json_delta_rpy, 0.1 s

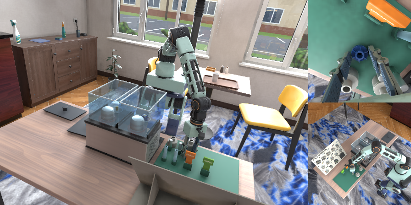R 483 324 34, 0 0 -100, 71 -71 0, 46. Base. Camera 1327 389 691, -85 -29 -44, -37 92 11

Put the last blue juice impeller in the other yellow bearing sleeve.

{"arm": {"rotation": {"roll": 0.2, "pitch": 0.2, "yaw": 0.0}, "grip": 0.08}}
